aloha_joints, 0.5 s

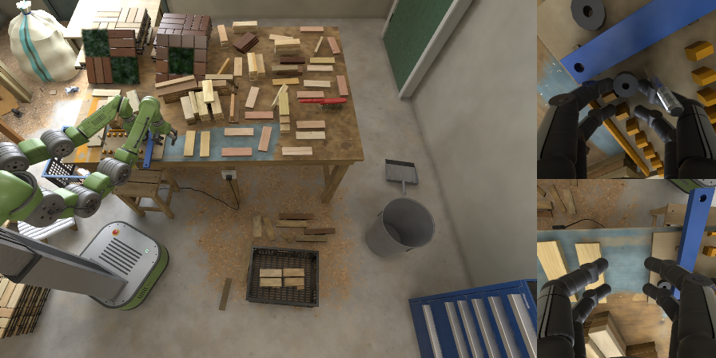R joints -5 29 31 51 123 144 9, 624 -150 876, 0 0 -100, -49 87 0, 42, tips 18 -29 147, 18 29 146, -18 28 146, -18 -29 147. L joints -15 29 28 39 140 118 156, 615 52 789, 0 0 -100, -100 0 0, 26, tips 19 20 146, 18 -22 147, -18 -21 147, -18 18 145. Torso joints 670. Base. Camera 127 -971 2091, 40 20 -89, 47 -88 2
[-0.268, 0.513, 0.480, 0.679, 2.448, 2.053, 2.719, 0.20, 0.019, 0.020, 0.146, 0.018, -0.022, 0.147, -0.018, -0.021, 0.147, -0.018, 0.018, 0.145, -0.088, 0.502, 0.539, 0.894, 2.155, 2.505, 0.157, 0.33, 0.018, -0.029, 0.147, 0.018, 0.029, 0.146, -0.018, 0.028, 0.146, -0.018, -0.029, 0.147, 0.670, 0.000, 0.000, 0.000]

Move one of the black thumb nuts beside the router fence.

[-0.260, 0.462, 0.691, 0.687, 2.280, 2.325, 2.544, 0.17, 0.019, 0.020, 0.147, 0.018, -0.018, 0.146, -0.018, -0.019, 0.147, -0.018, 0.020, 0.146, -0.088, 0.502, 0.538, 0.893, 2.156, 2.504, 0.158, 0.33, 0.018, -0.028, 0.146, 0.018, 0.029, 0.146, -0.018, 0.029, 0.146, -0.018, -0.029, 0.147, 0.670, 0.000, 0.000, 0.000]
